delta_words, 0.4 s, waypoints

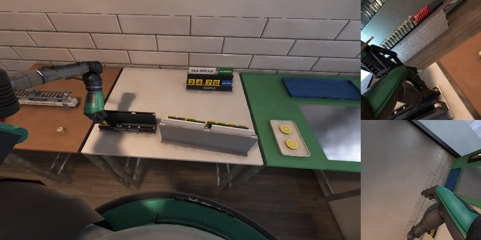R 437 7 155, -55 -6 83, 81 21 55, 96, tips 15 -12 123, 21 106 124, 4 106 125, -13 107 122, -28 104 102. L -365 530 402, 0 100 -1, 2 1 100, 0, tips 16 -41 123, 24 -51 125, 6 -49 122, -10 -42 58, -21 -41 52. Base. Head 15 53. Camera 611, 0 80 60, 100 0 0

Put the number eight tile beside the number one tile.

R left 2 up 1 away 3 tipaway 0 L right 13 up 46 away 1 ccw 6 open 17t499511501i500488500m501485503r500502507l500501504 B500500500 E500500
